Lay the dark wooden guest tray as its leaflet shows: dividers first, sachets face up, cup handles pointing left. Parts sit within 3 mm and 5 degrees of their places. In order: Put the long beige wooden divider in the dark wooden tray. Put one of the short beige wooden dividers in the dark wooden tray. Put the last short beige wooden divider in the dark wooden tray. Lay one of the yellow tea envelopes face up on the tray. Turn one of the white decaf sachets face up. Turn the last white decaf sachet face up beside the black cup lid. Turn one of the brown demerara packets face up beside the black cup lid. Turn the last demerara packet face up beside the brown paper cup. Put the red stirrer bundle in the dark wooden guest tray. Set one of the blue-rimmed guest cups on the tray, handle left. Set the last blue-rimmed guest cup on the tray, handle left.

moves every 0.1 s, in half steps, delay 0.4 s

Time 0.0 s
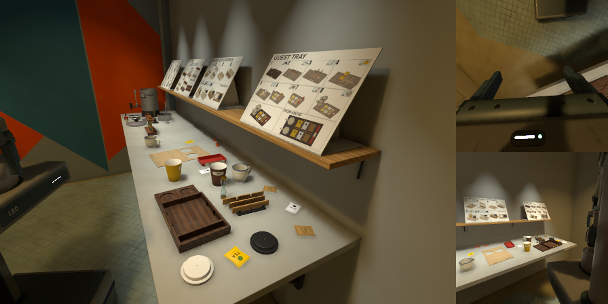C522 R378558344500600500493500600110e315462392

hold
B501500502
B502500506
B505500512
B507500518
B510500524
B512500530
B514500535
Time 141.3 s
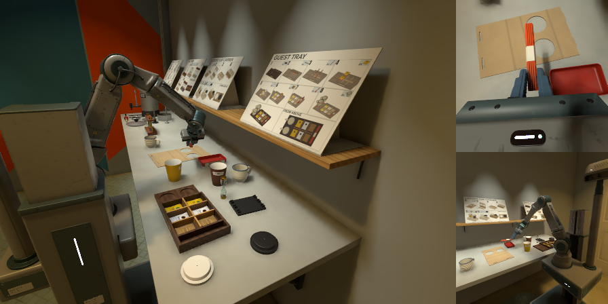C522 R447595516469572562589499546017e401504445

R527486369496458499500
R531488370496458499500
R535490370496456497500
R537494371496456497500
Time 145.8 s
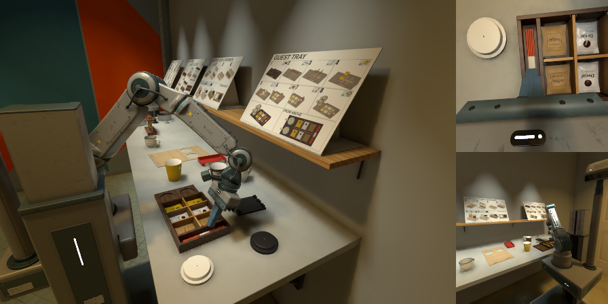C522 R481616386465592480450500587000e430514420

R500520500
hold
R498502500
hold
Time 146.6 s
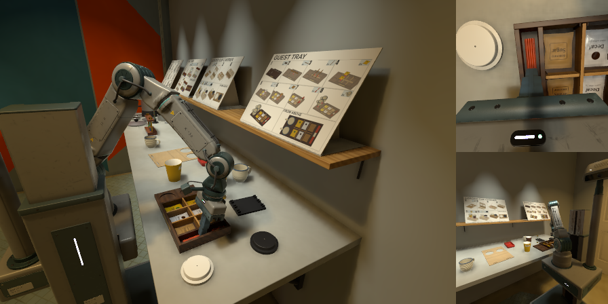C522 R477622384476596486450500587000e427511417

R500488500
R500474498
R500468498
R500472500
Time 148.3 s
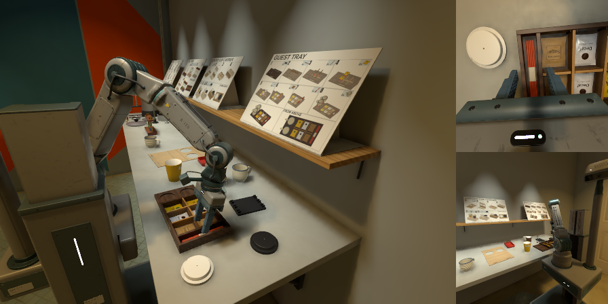C522 R476611385478597487450500587050e420507418

R521452622520498469540
R525456625520498469540
R526462627518498471526
R530468628518500471500
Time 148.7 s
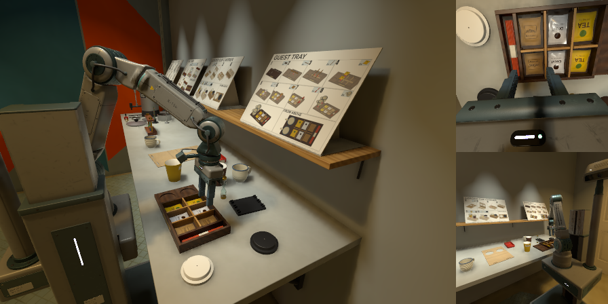C522 R479598405496600497449500586050e404500419

R532476628520500471500
R536484629517498473500
R542498628517498475500
R549514626515498476500e534512525
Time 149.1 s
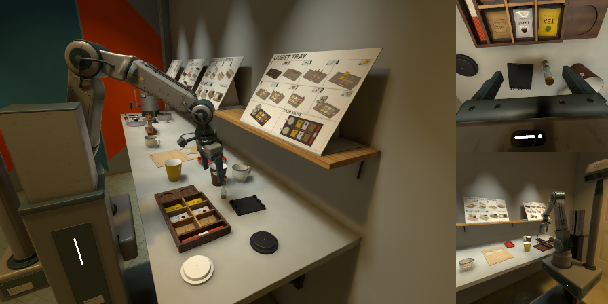C522 R485590432518598511448500585106e395497421

R553536614512498482500
R558554603511498486500
R555562584508498491500
R547562560503500494500
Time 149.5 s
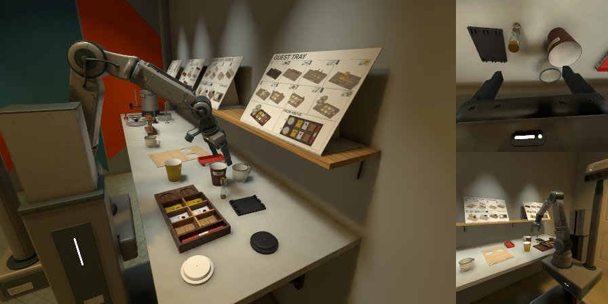C522 R494589459535591522447500585106e397498425

R534552535501500496500
R523540519
R513520507
hold
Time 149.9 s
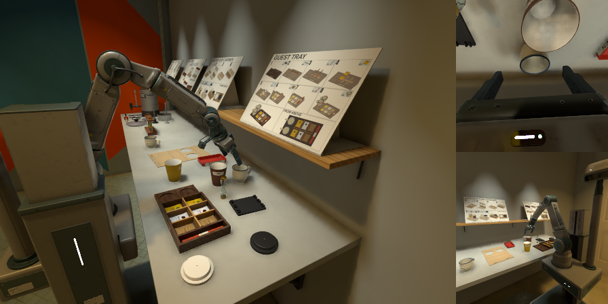C522 R505600477541587527446500584106e411504434

hold
hold
hold
R507516503
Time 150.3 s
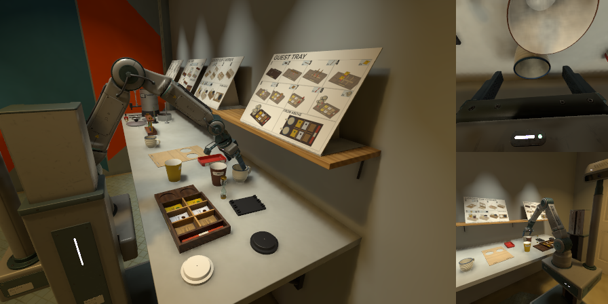C522 R508605480542587527446500584106e415507437

R515530509
R522544514502500500500
R522544514
R518538510
R512528511
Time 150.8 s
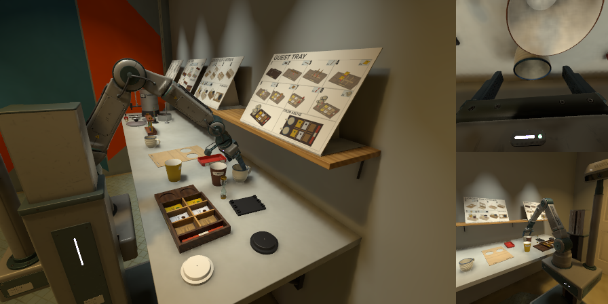C522 R510609481542587527446500584106e418509438

R507514505
hold
hold
hold
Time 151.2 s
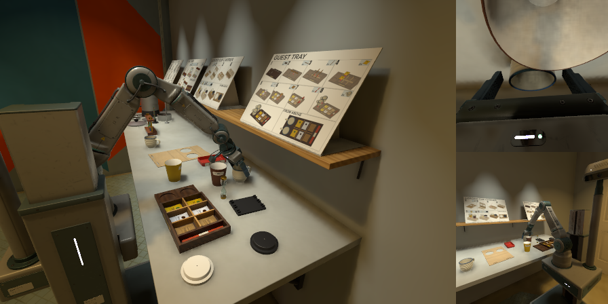C522 R514617483542586528446500584106e424513440

R500500500500500500460
R500500500500500500460
R500500500500500500460
R500500498500500500490
R497488495500500500490
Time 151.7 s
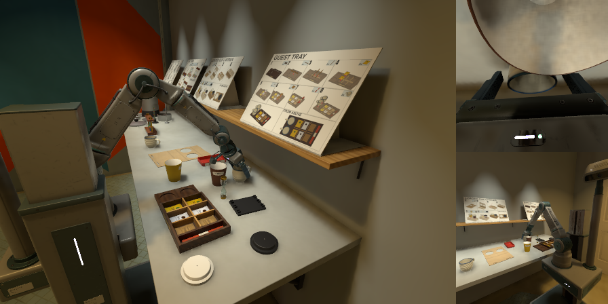C522 R514617483542586528446500584100e425514440

R492464486500498500490
R490442476
R493430460500496500500
R495428450500494500500
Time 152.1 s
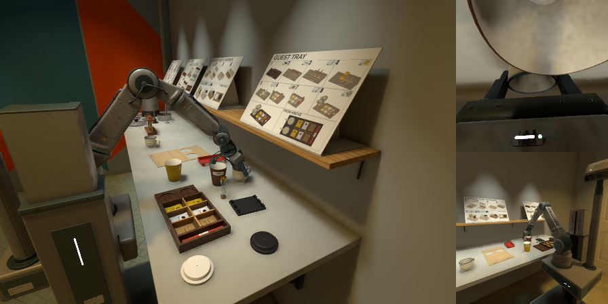C522 R514617483542586528446499584077e424513440

R496430446500492500500
R494434448500490500500
R492436447500490500500
R488436445500488500500
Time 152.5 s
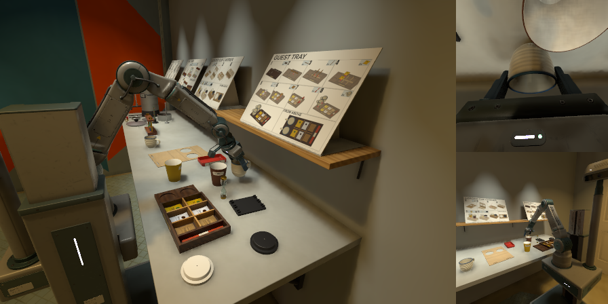C522 R512603475541586529443499582077e417507433

R482436444500486500500
R467434439500480500500
R442430432500470500500
R413438434500462500500
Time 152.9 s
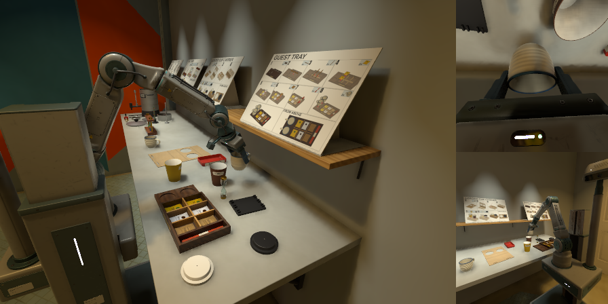C522 R510590464539587532437499578077e410502425

R390458448500456500500
R376484468500452500500
R370504479500450500500
R370520487500448502500
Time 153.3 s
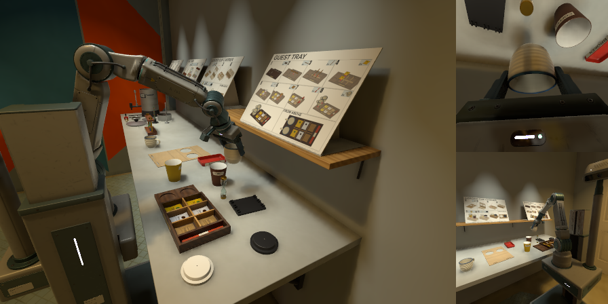C522 R499576450532586539423500564077e397497417

R371532491500448502500
R377544493500446502500
R383552492500442502500
R397562486500436502500
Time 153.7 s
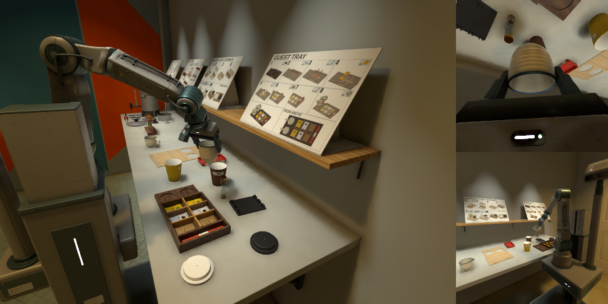C522 R472576445516586548405500532077e380494415

R412572479500434500500
R431578477500438500500
R449576478500448502500
R469566482498462502500
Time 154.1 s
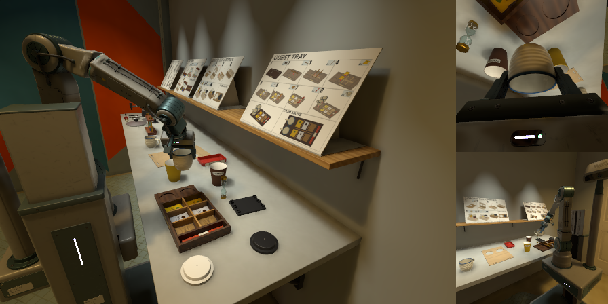C522 R448586443495586550400500491077e373494415

R484552487498478500500
R491534492500490500500
R496516497500496500500
hold
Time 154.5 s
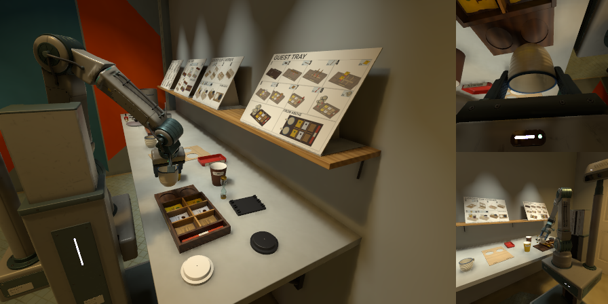C522 R437602439476586545411499455077e383495415

hold
hold
R499516504
R497534507
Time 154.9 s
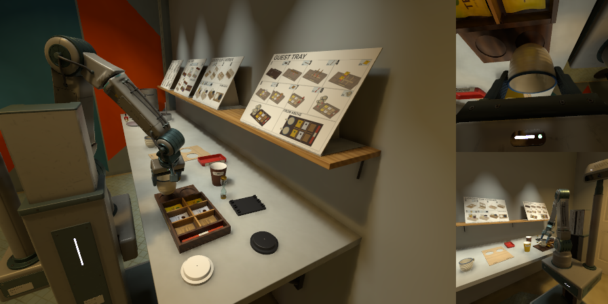C522 R436606438474586543413499450077e387495415

R497540507502502500500
R497534504e530506494
R500518500
R500506498500500500521
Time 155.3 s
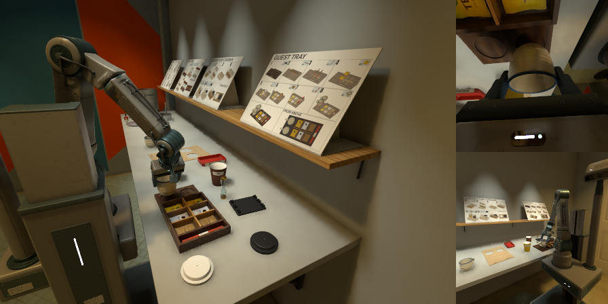C522 R435610439474586543413499450077e390496415

hold
hold
hold
hold
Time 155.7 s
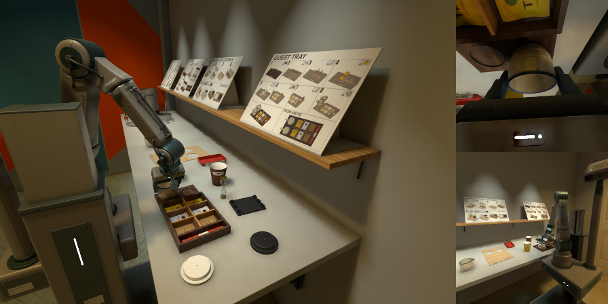C522 R435615439475586544413500451083e394496414

hold
R506480491
R512460480
R515448476500498500500
R511446484500496500500
R499450514500484500500
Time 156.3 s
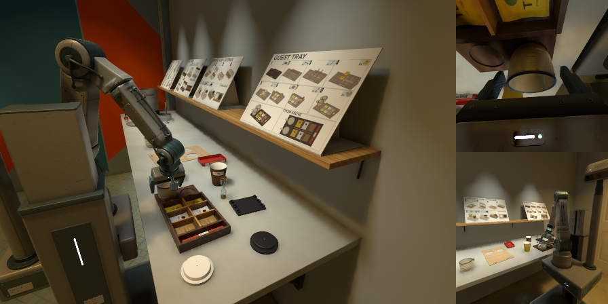C522 R435614439475586544413499451098e393496414

R484458550500470500500
R471464586498458500500
R463466607498452500508
R457470618500450500500
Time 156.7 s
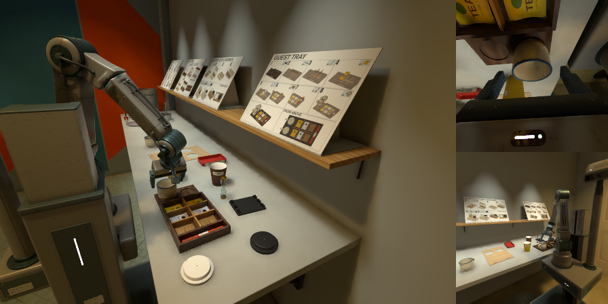C522 R438603435474586543414500449098e386495414

R456476620500450500500
R454480621500450498500
R451482625501450496500
R449486625501452496500
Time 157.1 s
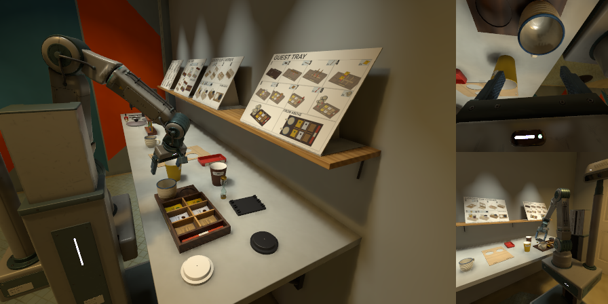C522 R431596454462587532434499425106e384495418

R449490625499456496500e547514544
R449494625499458496500
R447498626501458494500
R445502628502460492500
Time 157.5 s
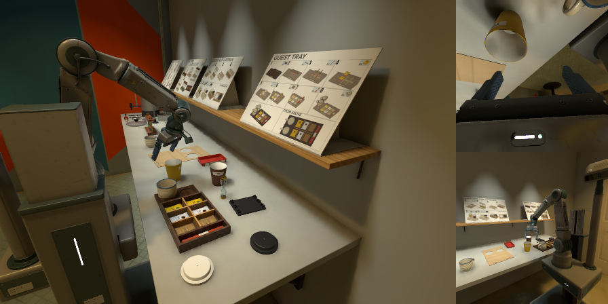C522 R422592480455588516466499406106e389496425

R443506625502462490500
R444508624503464486500
R442512623505466485500
R440514623506468481500
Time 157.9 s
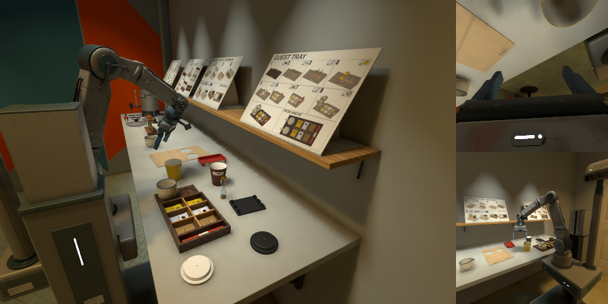C522 R411590506456590500497499400106e400501438

R440516623508468477500
R436518620511468476500
R434518618514468472500
R435520616516470469500
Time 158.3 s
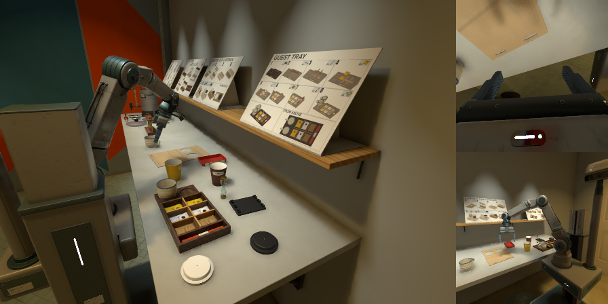C522 R399592532467594491523499403106e403510458

R433520613521470467500
R436522610525470466500
R439522604527472466500
R446524591524476470500
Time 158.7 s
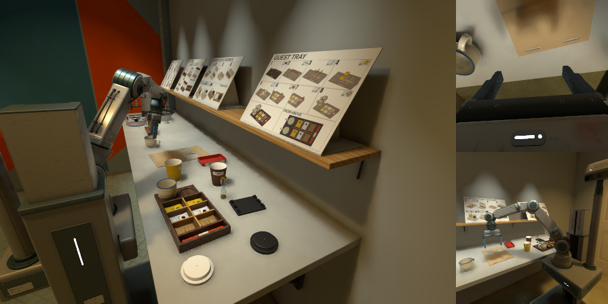C522 R385595557487599492546499411106e394521478

R457526577523480474500
R473528556518486481500
R487526536512490488500
R499518518
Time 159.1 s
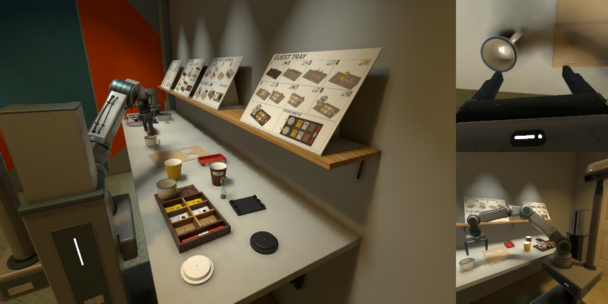C522 R371600580510599508563500422106e379531490

hold
hold
hold
hold
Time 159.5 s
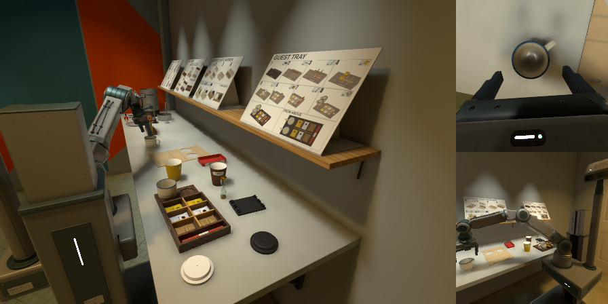C522 R366605590521596520570500429106e374536494

hold
R507514503500506500500
R515528509500510500500
R516544511500508500500
R514550511
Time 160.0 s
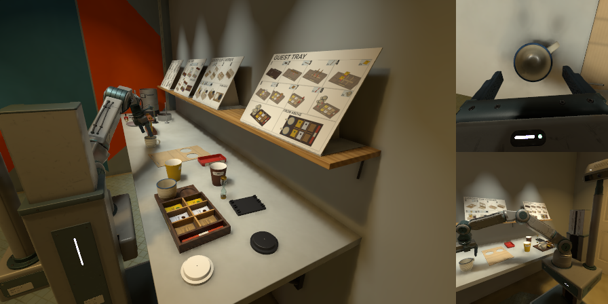C522 R366605590521596520570500429106e374536494

R511544508
R507532505
R504514503
hold
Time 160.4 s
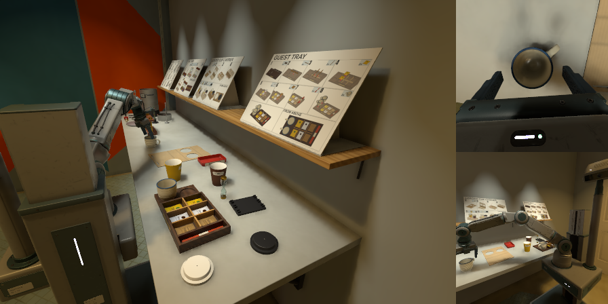C522 R368612592522596519567500426106e374540497

hold
hold
R500500500500500500460
R500500500500500500460
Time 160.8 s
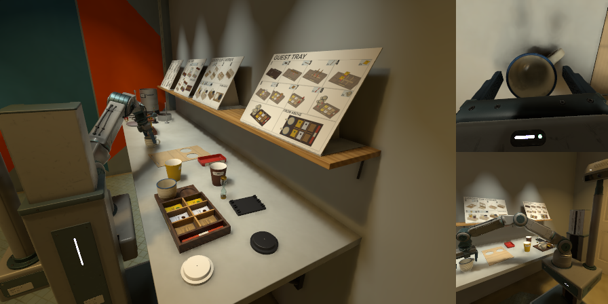C522 R370617593522596519567500426106e374542498

R500500500500500500460
R500500500500500500490
R498488498500500500490
R495468493500502500490
R504446480500512500500e505472483
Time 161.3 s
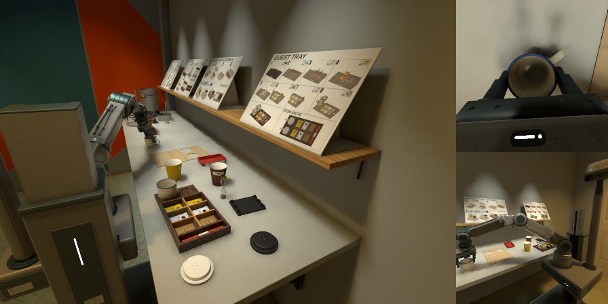C522 R370617593522596519567500426076e374542498

R520434461500530500500
R540434442500546500500
R553440429500558500500
R560448422498562500500
